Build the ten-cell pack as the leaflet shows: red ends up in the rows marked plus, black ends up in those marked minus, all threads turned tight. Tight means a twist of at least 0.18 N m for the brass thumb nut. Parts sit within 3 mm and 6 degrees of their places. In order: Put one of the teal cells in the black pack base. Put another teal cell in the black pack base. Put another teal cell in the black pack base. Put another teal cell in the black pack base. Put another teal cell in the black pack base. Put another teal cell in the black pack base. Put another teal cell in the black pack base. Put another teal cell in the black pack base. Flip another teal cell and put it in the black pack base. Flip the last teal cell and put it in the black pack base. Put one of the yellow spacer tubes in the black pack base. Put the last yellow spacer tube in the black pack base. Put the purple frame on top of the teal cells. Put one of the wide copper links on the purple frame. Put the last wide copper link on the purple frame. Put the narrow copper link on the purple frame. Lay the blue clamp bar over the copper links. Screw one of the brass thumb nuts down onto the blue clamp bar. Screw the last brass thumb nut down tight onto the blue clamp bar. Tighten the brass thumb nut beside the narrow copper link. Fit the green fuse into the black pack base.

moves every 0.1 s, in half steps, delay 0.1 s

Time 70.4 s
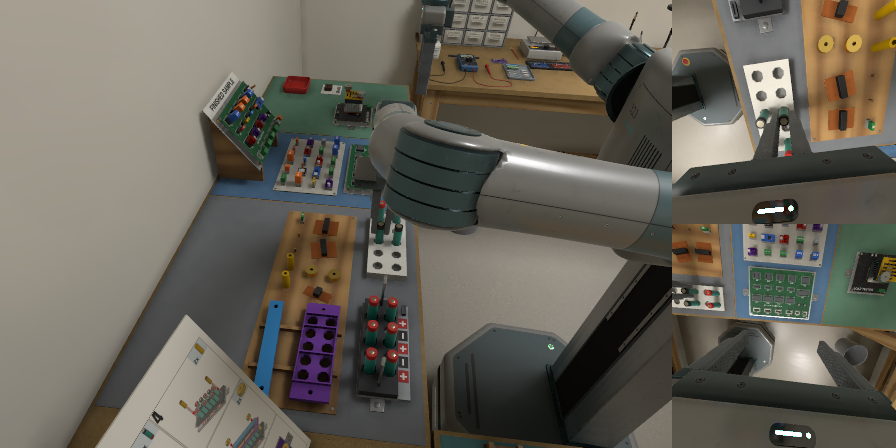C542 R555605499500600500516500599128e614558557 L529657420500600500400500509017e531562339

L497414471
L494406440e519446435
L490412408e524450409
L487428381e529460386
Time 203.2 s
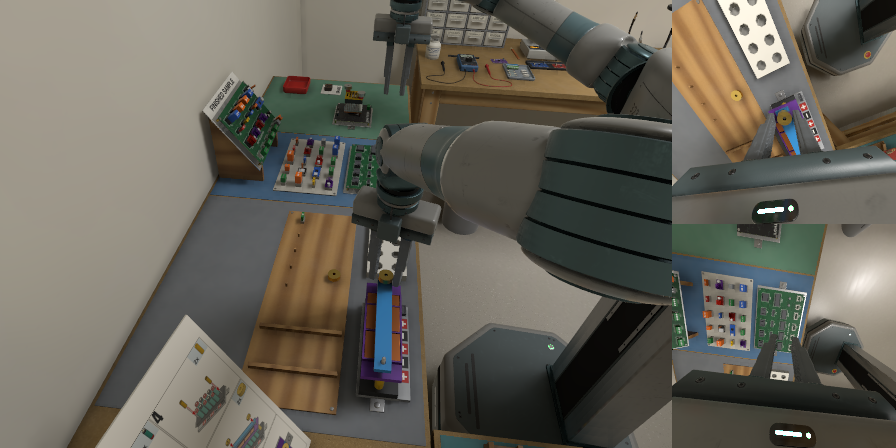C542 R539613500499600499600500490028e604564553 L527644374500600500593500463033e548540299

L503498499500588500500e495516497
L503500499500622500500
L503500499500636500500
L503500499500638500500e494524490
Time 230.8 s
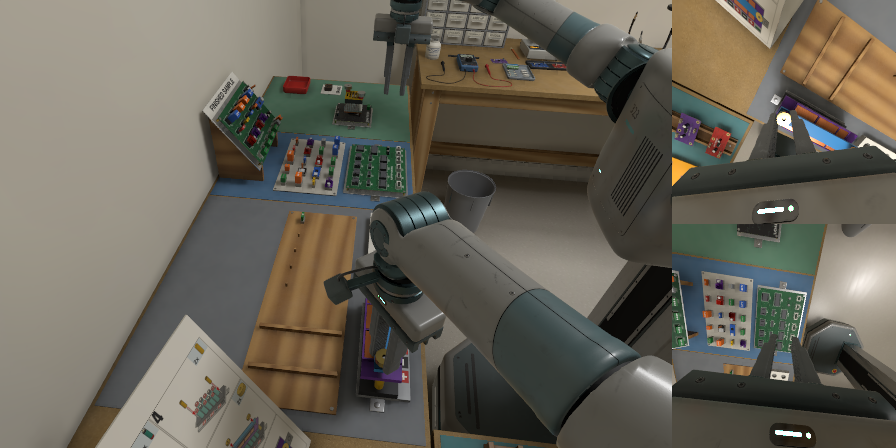C542 R539613500499600500600500490028e604564553 L523644333500600500464500593024e568566262

L502500501500640500500
L500500500500640500500
L500500500500640500500e497504501
L500500500500618500500
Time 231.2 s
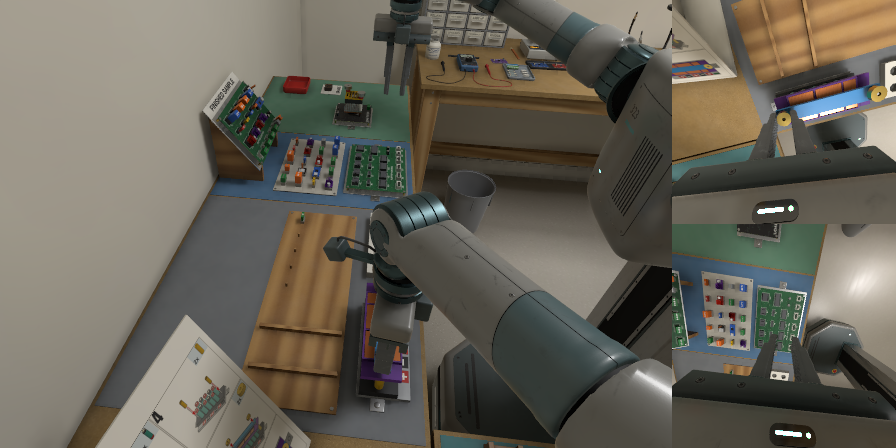C542 R539613500499600500600500490028e604564553 L523644333500600500541500591024e568567262

L500500500500576500500
hold
hold
hold
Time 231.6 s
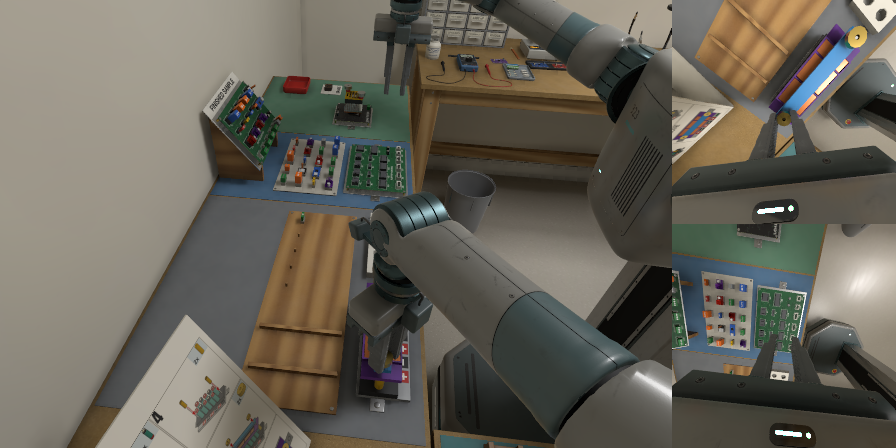C542 R539613500499600500600501490028e603564553 L523644333500600500575500567024e568566262

hold
L502500501500456500510
L502500501500412500509
L502500501500376500500e495498504
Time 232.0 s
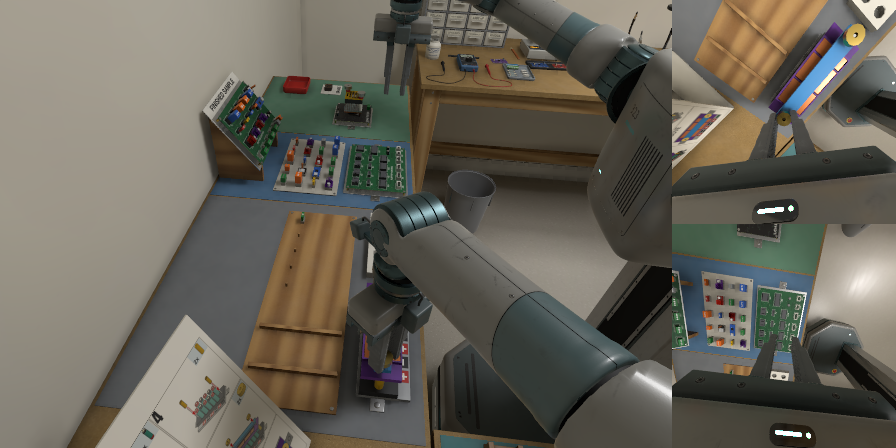C542 R539613500499600500600501490028e604564553 L523644333500600500569500573034e568567262

L503498499500364500500
L503496499500360500500e498490504
L503498499500360500500
L503498499500360500500
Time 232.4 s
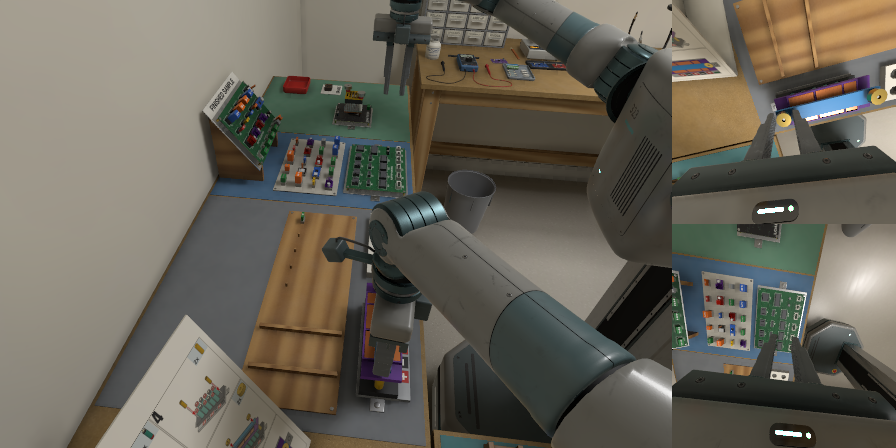C542 R539613500499600500600500490028e604564553 L523644333500600500511500599033e568566262

L502498501500360500500e495494504
L502498501502360501500
L502498501502358501500e497492505
L503498499500358500500
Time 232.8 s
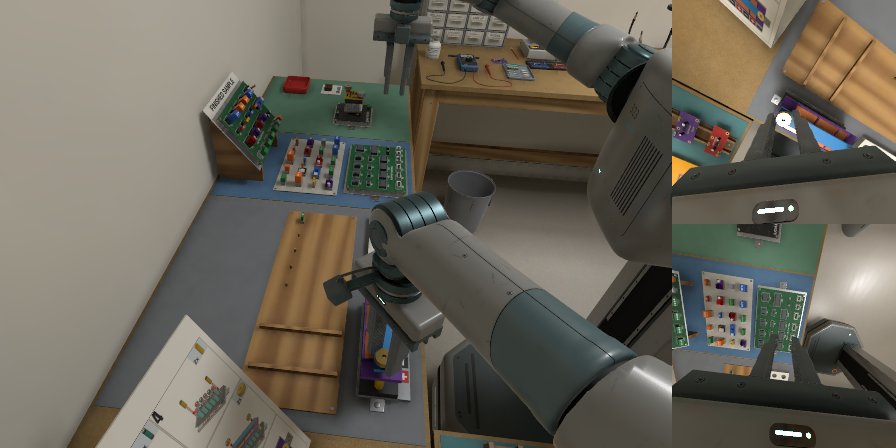C542 R539613500499600500600500490028e604564553 L523644333500600500437500578033e568565262

L503498499500360500500
L503498499500360500500e498492504
L502498501500360500500
L502498501500360500500
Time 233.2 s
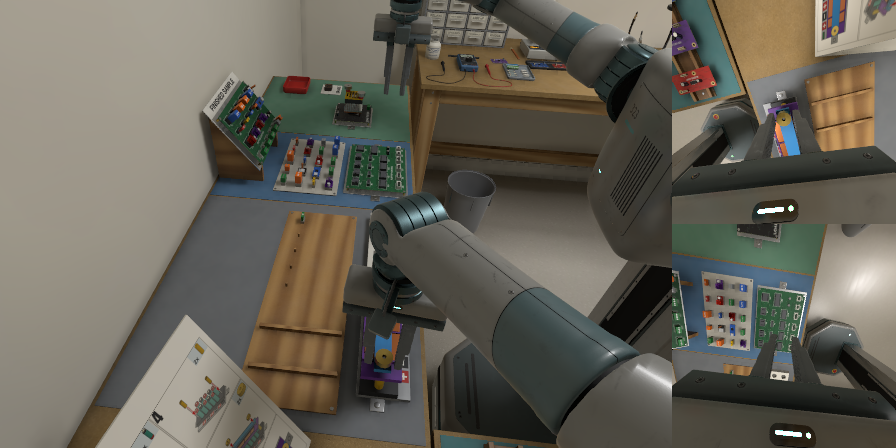C542 R539613500499600500600500490028e604564553 L523645333500600500400500500033e568564262

L502498501500360500500e498490504
L503498499500360500500
L501498498500360500500
L503498499500360500500e498490504
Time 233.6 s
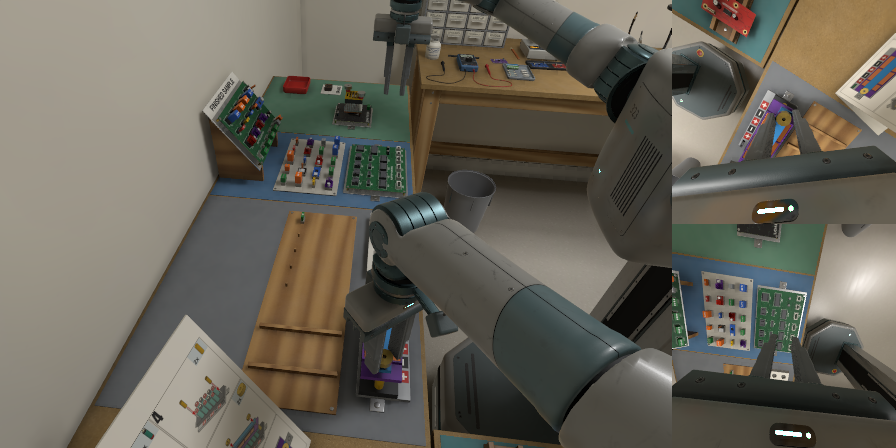C542 R539613500499600500600500490028e604564553 L523644333500600500429500430033e568563262

L502498501499360502500
L502498501499360502500
L502498501500360500500
L503498499500358500500e497492505
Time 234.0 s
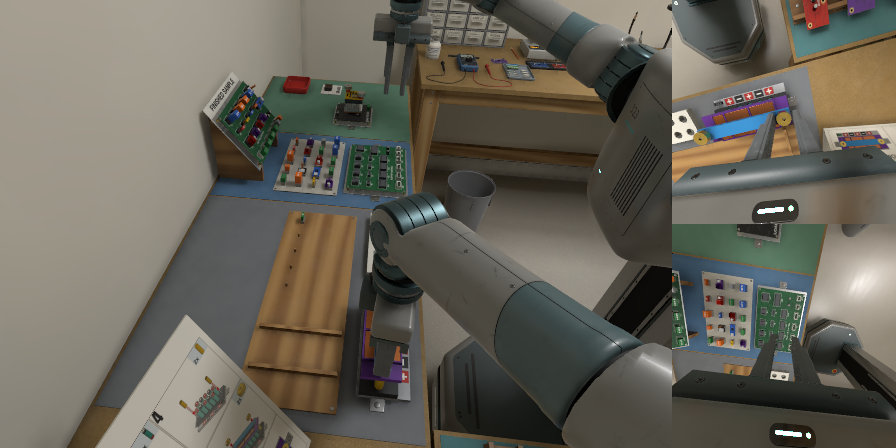C542 R539613500499600500600500490028e604564553 L523644333500600500489500401033e568562263

L503498499500358500500
L503498499500360500500
L502498501500360500500e493492508
L502498501500360500500
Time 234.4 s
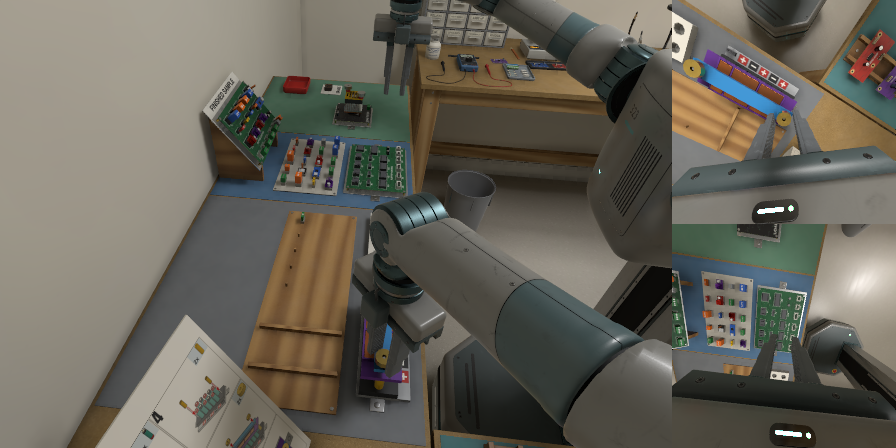C542 R539613500499600500600500490028e604564553 L523644333500600500563500423033e568561263

L502498501500366500500
L503498499500402500500e497492505
hold
hold
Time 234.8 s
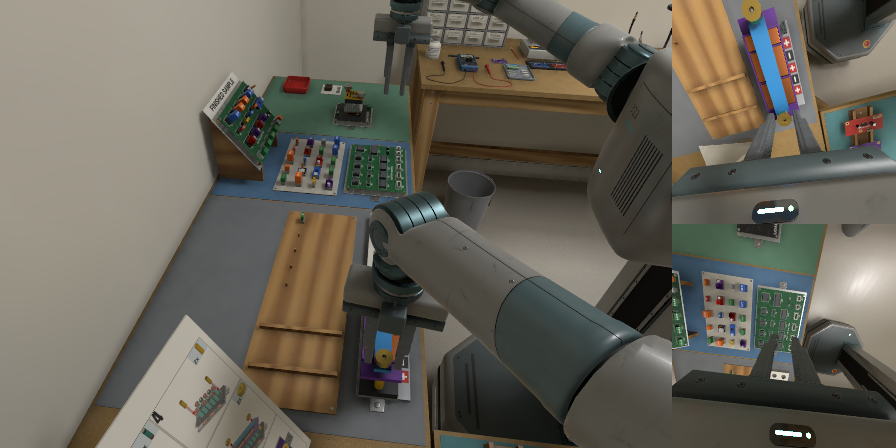C542 R539613500499600500600500490028e604564553 L523644333500600500599500484033e568560263

hold
hold
hold
L500498500500544500481
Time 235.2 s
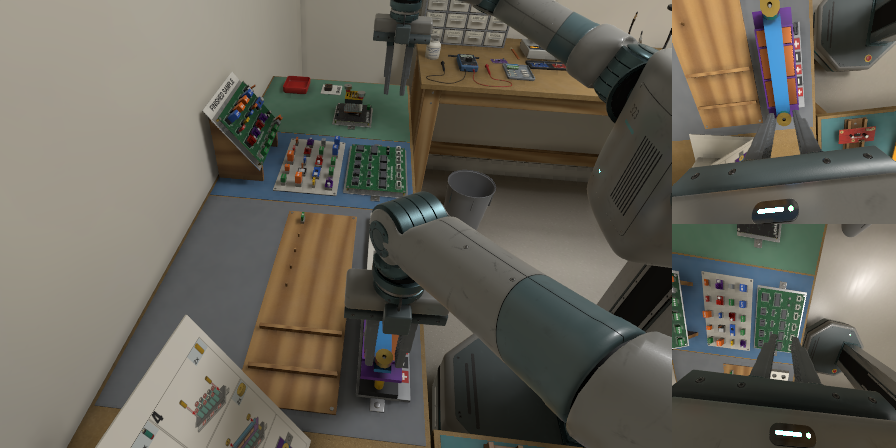C542 R539613500499600500600500490028e604564553 L523644333500600500600500493033e568559263

L502498501500588500500
L500500500500622500500e495508502
L500500500500634500500
L500500500500638500500
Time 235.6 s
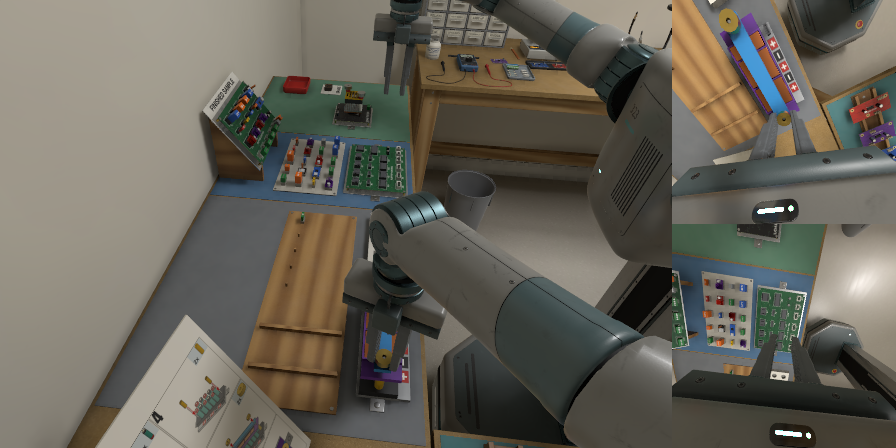C542 R539613500499600500600501490028e604564553 L523644333500600500587500450024e568560263

L500500500500640500500e497504501
L500500500502642501500
L500500500502642501500
L500500500502642501500e498510499
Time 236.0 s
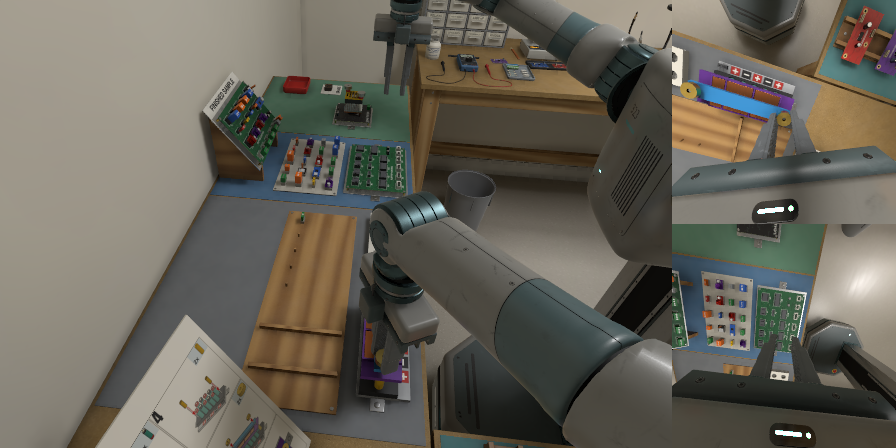C542 R539613500499600499600500490028e604564553 L523644333500600500516500401024e568562263

L500500500502640501500
L502500501502640501500
L502500501502640501500e496508503
L502500501500640500500
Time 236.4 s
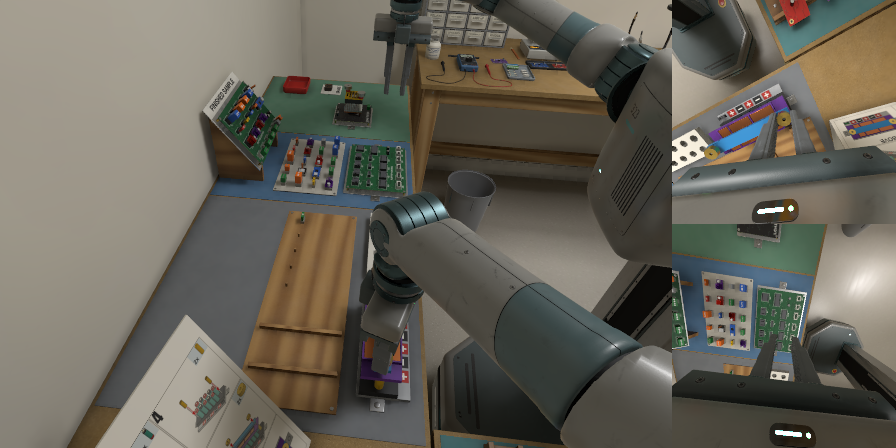C542 R539613500499600500600501490028e604564553 L523644333500600500450500413024e568563262

L502500501500642500500e497502501
L502500501500642500500
L502500501500642500500
L502500501500640500500e496506503
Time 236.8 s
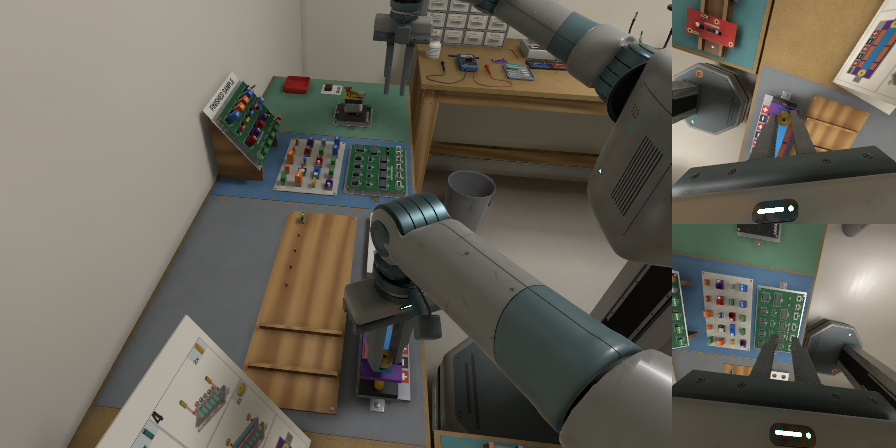C542 R539613500499600500600501490028e603564553 L523644333500600500403500474024e568563262

L500500500500640500500
L500500500500640500500
L500500500500640500500e496504503
L500500500500640500500
